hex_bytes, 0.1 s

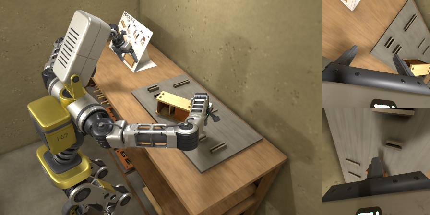R 264 916 951, 26 93 26, -54 36 -76, 0. L -153 807 1355, 38 91 14, 82 -27 -51, 99. Base. Camera 1014, 3 65 76, 100 -5 0

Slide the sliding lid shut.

8068138378297C7826FF480080080080080080018B800800800
